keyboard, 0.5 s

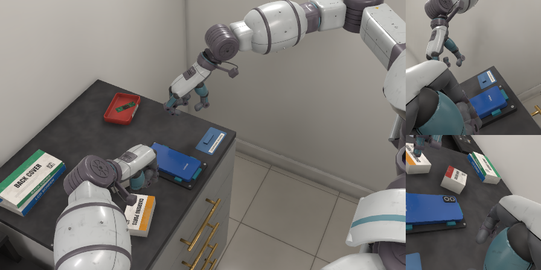R -45 927 960, 0 100 -1, -94 0 -34, 27, tips 24 25 133, 25 91 135, 9 54 92. L -134 921 694, 20 96 21, -42 28 -86, 0, tips 30 -55 100, 26 -60 154, 8 -54 93. Base. Camera 1911, 0 73 68, 100 0 0

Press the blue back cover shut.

L> a7 r4 s22
